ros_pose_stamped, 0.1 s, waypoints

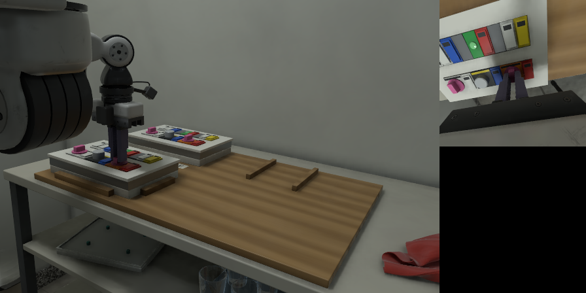R 514 240 86, 1 0 -100, 16 -99 0, 11. Base. Camera 59 -440 339, 73 62 -27, 66 -75 5
pose: {position: {x: 0.5137, y: 0.2395, z: 0.0859}, orientation: {x: -0.997, y: -0.081, z: -0.003, w: 0.000}}
gripper: {position: 0.0106}
base: {forward: 0.0000, left: 0.0000, turn_left: 0.000}

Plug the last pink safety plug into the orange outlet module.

pose: {position: {x: 0.5138, y: 0.2396, z: 0.0697}, orientation: {x: -0.997, y: -0.079, z: -0.001, w: -0.002}}
gripper: {position: 0.0000}
base: {forward: 0.0000, left: -0.0003, turn_left: 0.000}
